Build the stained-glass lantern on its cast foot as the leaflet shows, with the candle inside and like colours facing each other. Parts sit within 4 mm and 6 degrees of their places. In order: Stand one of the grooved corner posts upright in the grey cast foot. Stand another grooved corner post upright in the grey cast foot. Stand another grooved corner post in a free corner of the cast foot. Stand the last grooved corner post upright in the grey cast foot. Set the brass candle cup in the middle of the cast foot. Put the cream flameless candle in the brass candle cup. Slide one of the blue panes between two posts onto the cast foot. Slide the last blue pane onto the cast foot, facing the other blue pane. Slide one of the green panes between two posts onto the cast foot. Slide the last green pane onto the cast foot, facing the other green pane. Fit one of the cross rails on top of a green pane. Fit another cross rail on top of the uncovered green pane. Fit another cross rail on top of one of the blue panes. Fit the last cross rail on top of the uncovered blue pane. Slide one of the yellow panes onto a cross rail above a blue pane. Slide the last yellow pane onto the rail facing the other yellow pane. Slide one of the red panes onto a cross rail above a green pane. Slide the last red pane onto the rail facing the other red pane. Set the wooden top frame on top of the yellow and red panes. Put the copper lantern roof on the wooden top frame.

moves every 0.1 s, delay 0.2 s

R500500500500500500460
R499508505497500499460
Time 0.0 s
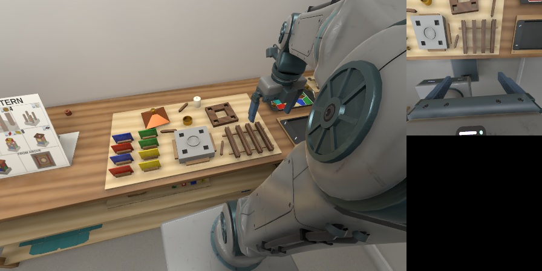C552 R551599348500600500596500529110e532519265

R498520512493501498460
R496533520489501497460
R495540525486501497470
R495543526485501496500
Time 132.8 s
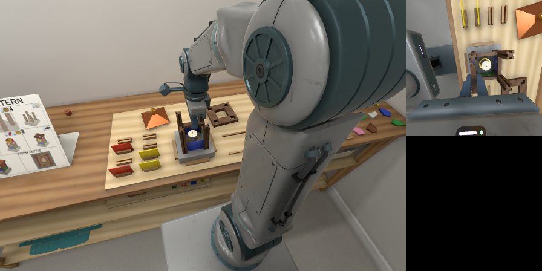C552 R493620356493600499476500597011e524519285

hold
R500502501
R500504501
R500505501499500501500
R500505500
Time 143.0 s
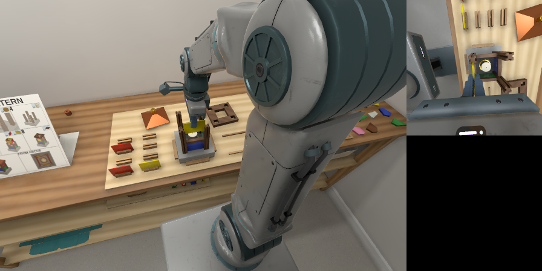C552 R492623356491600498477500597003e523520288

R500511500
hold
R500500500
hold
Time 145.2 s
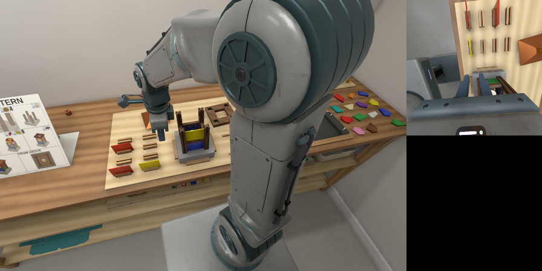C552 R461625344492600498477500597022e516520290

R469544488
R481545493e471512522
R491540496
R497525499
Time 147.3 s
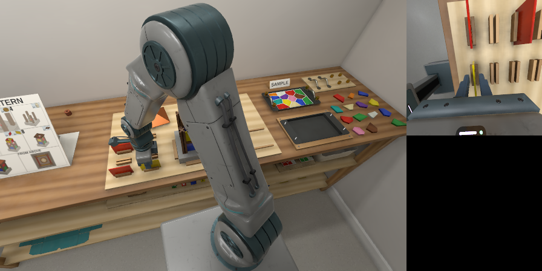C552 R447658339491600498477500597003e496530308

hold
hold
R501482501
R502465502
R507451507
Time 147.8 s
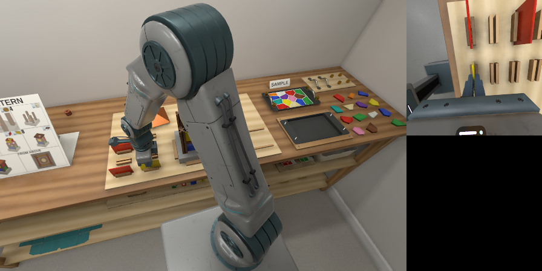C552 R447658338491600498477500597003e497530307

R514449512
R521451521499500501500
R527456526
R532464531499500501500
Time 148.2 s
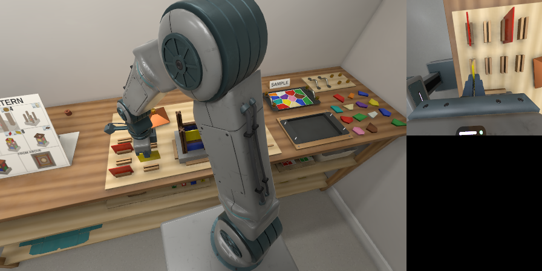C552 R451639342491600498477500597003e509524298

R535469534500500501500
R536471536500500502500
R537471535500500502500
R537470535
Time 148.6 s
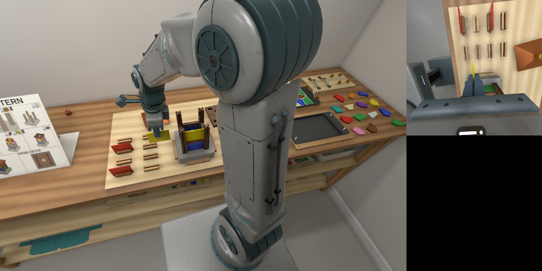C552 R464624355489599497477500597003e516522295

R536471534500500501500
R536472535500500502500
R534476533
R526492525499500501500
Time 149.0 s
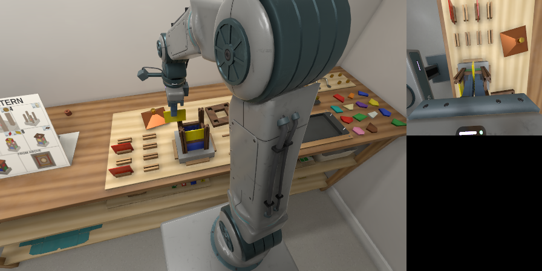C552 R478612368486599497477500597003e520521296

R515508514
R506513506
hold
hold
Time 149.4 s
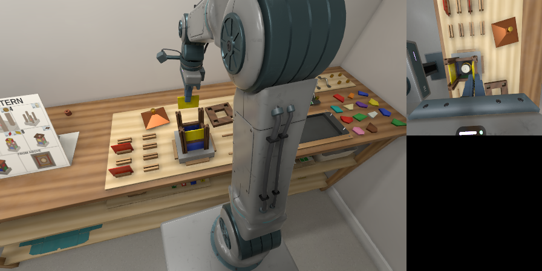C552 R487610377485599496477501597003e520523301

hold
hold
R499502500
R499503500501501500500
R499505500
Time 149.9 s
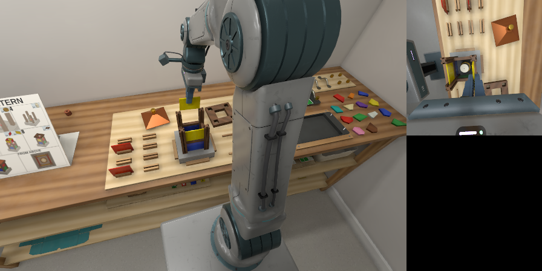C552 R487611378485599496477500597003e520523301

R500505500
R501504500
R502503500
R501503500500500497500
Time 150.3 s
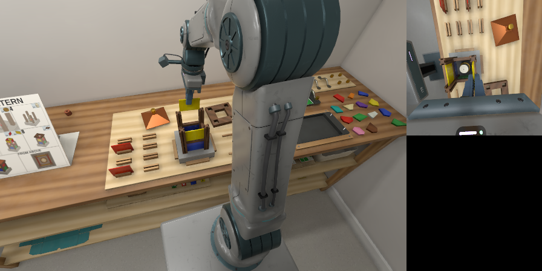C552 R487613378485599497478499597003e520523302

R499505500501500494500
R497512500
R498520499501500498500
R501529499
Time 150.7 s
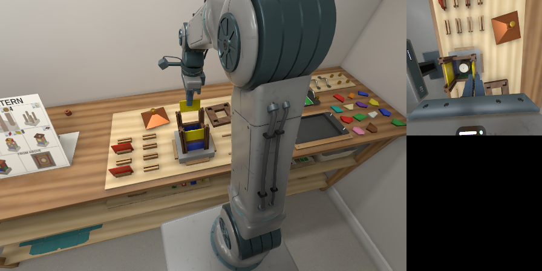C552 R487616378490599498477500597003e519523302

R500534500
R500531500
R500522500
R500511500
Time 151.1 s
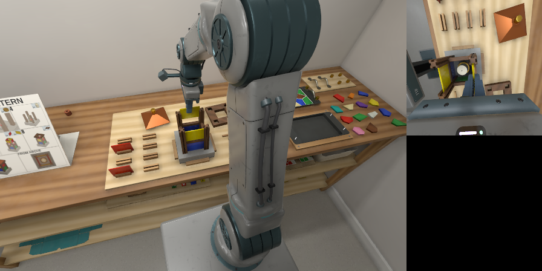C552 R487627378490600498478500597003e517525307

hold
R500500500
hold
hold
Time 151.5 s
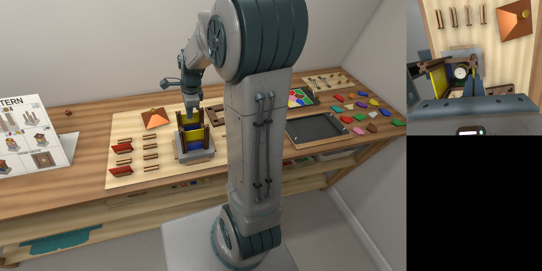C552 R487631378491600498478499597003e517525309

hold
R500500500500500500519
hold
hold
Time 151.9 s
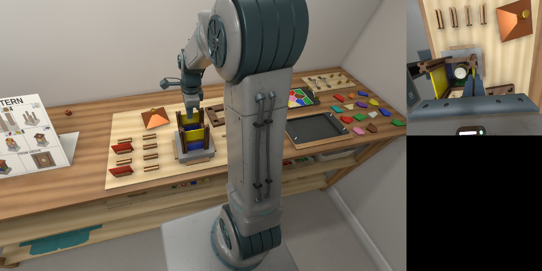C552 R487631378490600498478499597020e517525308

hold
hold
hold
R499484500
R495468499
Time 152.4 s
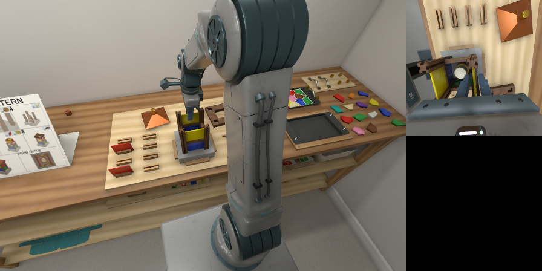C552 R487631377490600498478500597022e517525308

R483460496
R469467492
R456486490
R450504488
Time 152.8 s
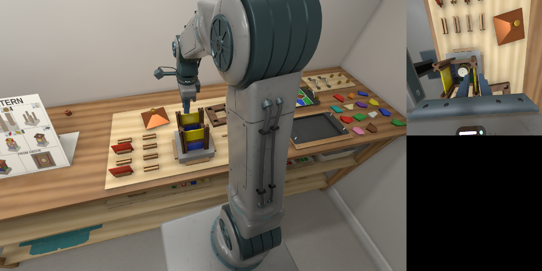C552 R480618376490600499478499597022e517524303

R448517487
R448520487
R449521487500499500500
R448521487e472511511
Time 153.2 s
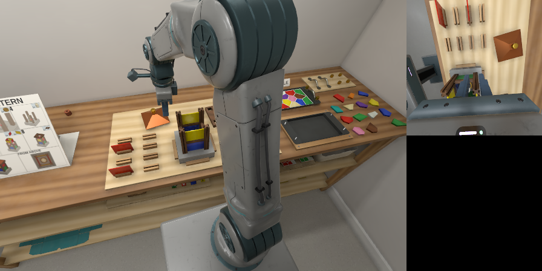C552 R460622371491600498478500597022e510526306

R449522487
R448521487
R449521488
R449521488
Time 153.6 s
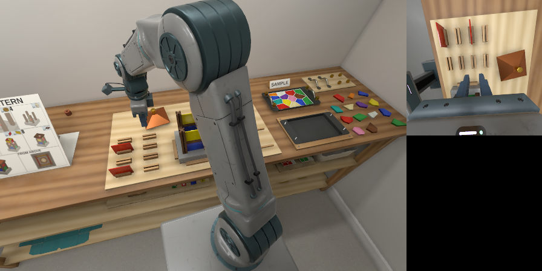C552 R440630366491600498477500597022e499531311

R449522487
R452523488
R465527491
R479530495
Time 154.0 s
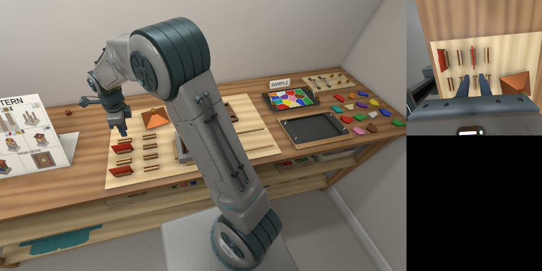C552 R417640360491600498477500597022e486538315

R491521498
hold
hold
hold
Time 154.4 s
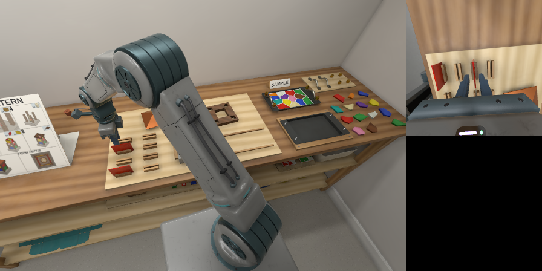C552 R414647359491600498477500597022e481543317

hold
R501510499
R501519499
R501525499499500499500
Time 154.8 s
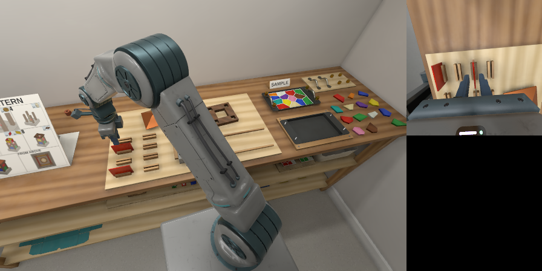C552 R414648359491600498477500597022e480543318

R500522500
R500515500500500500500
R500508500
hold
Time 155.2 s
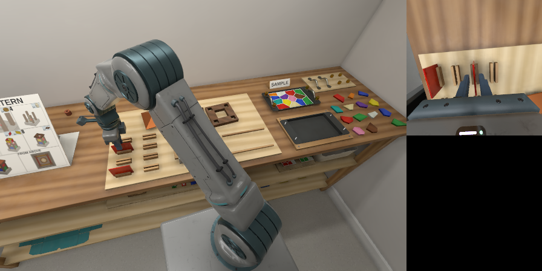C552 R414657359492600497477501597022e478547320

hold
R501500500500500500478
hold
hold
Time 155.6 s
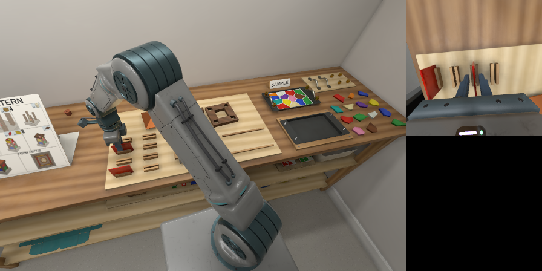C552 R414658359491600497477500597014e477547320

hold
hold
hold
R501483500
R503466500500502500500
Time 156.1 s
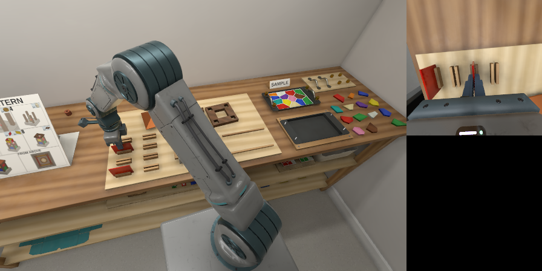C552 R414658359491600498477500597003e477547320

R509451501500505500500
R517450502500509500500
R526456504500513501500
R533465504500517501500
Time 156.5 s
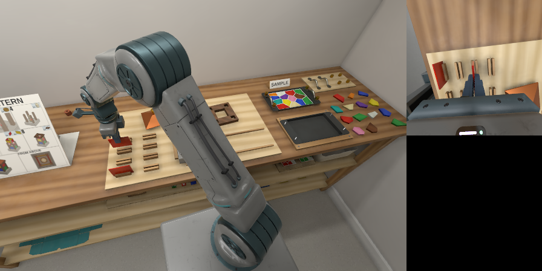C552 R417642359491600498483500599003e484539315

R537475505501519500500
R538480505501520500500
R538483505500520500500
R538483505500520501500
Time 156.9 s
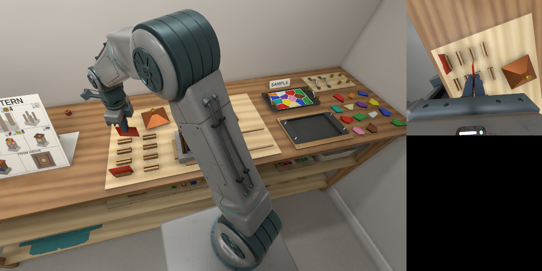C552 R433629361490599502512499599003e495531308

R538484505500519501500
R538484504501519500500
R538483504500519500500
R538483505500520500500
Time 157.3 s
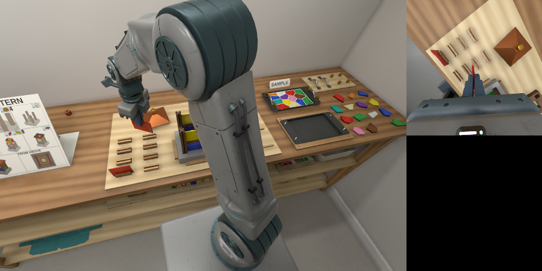C552 R446623363489599505535499594003e504525301

R538484505500520501500
R538484505501519501500
R538483504501519501500
R538483505500519500500
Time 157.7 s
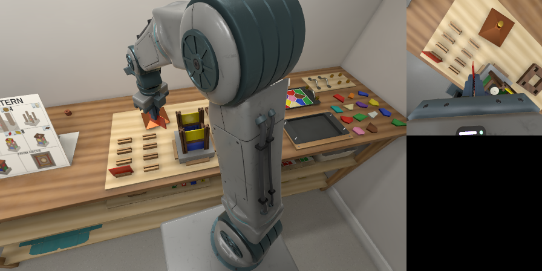C552 R462617365490599508559499581003e513522294

R539483505500520500500
R538484505500520500500
R538483504501520500500
R538483505501519501500
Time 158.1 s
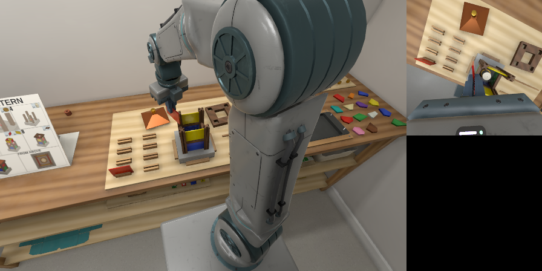C552 R477610367492599511579500562003e520520288

R538483505501519501500
R539486505500519501500
R536496504500519500500
R532507504500517500500
